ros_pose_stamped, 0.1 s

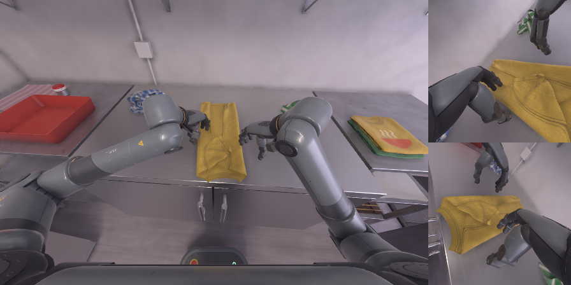R 446 -134 92, -1 -3 -100, 84 55 -3, 67, tips 17 5 124, 27 89 125, 6 88 125, -16 88 121. L 513 57 95, 12 -3 -99, -88 46 -12, 61, tips 17 -10 124, 27 -87 125, 6 -88 125, -16 -88 121. Base. Head 0 49. Camera 129 1 484, 66 0 -75, 0 -100 0
right_pose: {position: {x: 0.4460, y: -0.1336, z: 0.0916}, orientation: {x: -0.474, y: -0.880, z: 0.015, w: 0.000}}
right_gripper: {position: 0.0670}
right_thumb: {thumb_x: 0.0170, thumb_y: 0.0054, thumb_z: 0.1240}
right_index: {index_x: 0.0274, index_y: 0.0894, index_z: 0.1251}
right_middle: {middle_x: 0.0056, middle_y: 0.0883, middle_z: 0.1246}
right_ring: {ring_x: -0.0163, ring_y: 0.0883, ring_z: 0.1208}
left_pose: {position: {x: 0.5129, y: 0.0571, z: 0.0954}, orientation: {x: -0.519, y: 0.852, z: -0.044, w: 0.042}}
left_gripper: {position: 0.0614}
left_thumb: {thumb_x: 0.0169, thumb_y: -0.0098, thumb_z: 0.1237}
left_index: {index_x: 0.0273, index_y: -0.0874, index_z: 0.1251}
left_middle: {middle_x: 0.0056, middle_y: -0.0880, middle_z: 0.1247}
left_ring: {ring_x: -0.0162, ring_y: -0.0877, ring_z: 0.1214}
base: {forward: 0.0000, left: 0.0000, turn_left: 0.000}
head: {pan: 0.000, tilt: 0.849}

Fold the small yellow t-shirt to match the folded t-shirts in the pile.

right_pose: {position: {x: 0.4461, y: -0.1260, z: 0.0915}, orientation: {x: -0.528, y: -0.849, z: 0.007, w: -0.005}}
right_gripper: {position: 0.0667}
right_thumb: {thumb_x: 0.0170, thumb_y: 0.0072, thumb_z: 0.1240}
right_index: {index_x: 0.0275, index_y: 0.0885, index_z: 0.1251}
right_middle: {middle_x: 0.0056, middle_y: 0.0867, middle_z: 0.1246}
right_ring: {ring_x: -0.0164, ring_y: 0.0863, ring_z: 0.1208}
left_pose: {position: {x: 0.4948, y: 0.0576, z: 0.0955}, orientation: {x: -0.572, y: 0.819, z: -0.024, w: 0.024}}
left_gripper: {position: 0.0612}
left_thumb: {thumb_x: 0.0169, thumb_y: -0.0117, thumb_z: 0.1238}
left_index: {index_x: 0.0273, index_y: -0.0864, index_z: 0.1251}
left_middle: {middle_x: 0.0056, middle_y: -0.0870, middle_z: 0.1247}
left_ring: {ring_x: -0.0163, ring_y: -0.0843, ring_z: 0.1214}
base: {forward: -0.0001, left: 0.0000, turn_left: 0.000}
head: {pan: -0.002, tilt: 0.849}
